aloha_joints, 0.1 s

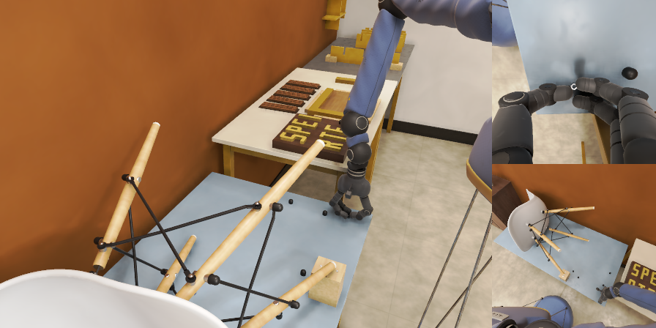R joints 61 88 -126 121 -30 -29 142, 248 -555 3, -1 0 -100, 82 -58 -1, 1, tips 0 -14 158, 15 12 160, -15 8 159. Torso joints 756. Base. Camera 686 528 889, -5 -86 -51, -100 6 0
[1.071, 1.527, -2.201, 2.114, -0.521, -0.510, 2.483, 0.01, 0.000, -0.014, 0.158, 0.015, 0.012, 0.160, -0.015, 0.008, 0.159, 0.756, 0.000, 0.000, 0.000]

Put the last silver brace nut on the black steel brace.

[1.072, 1.532, -2.199, 2.118, -0.525, -0.510, 2.483, 0.00, 0.000, -0.011, 0.157, 0.015, 0.008, 0.159, -0.015, 0.009, 0.159, 0.756, 0.000, 0.000, 0.000]
